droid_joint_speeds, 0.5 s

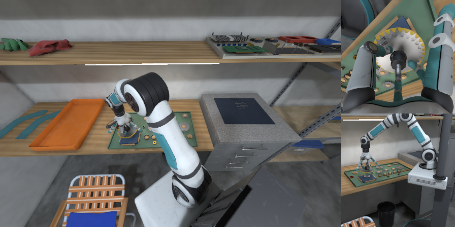R joints -10 28 100 0 53 45, 597 95 126, 0 0 -100, 82 -57 0, 51, tips 0 -34 146, 107 -35 134, 20 27 146, -19 27 146, -109 -35 133. Torso joints 632. Base. Camera 8 139 781, 57 -42 -71, -59 -81 0

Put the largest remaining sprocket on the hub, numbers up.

[0.04, -0.16, 0.00, 0.00, 0.16, -0.10, 0.34, 0.000, -0.058, 0.003, 0.011, -0.003, -0.009, 0.031, 0.044, 0.003, -0.033, 0.046, 0.003, -0.013, -0.005, -0.012, 0.000, 0.000, 0.000, 0.000]
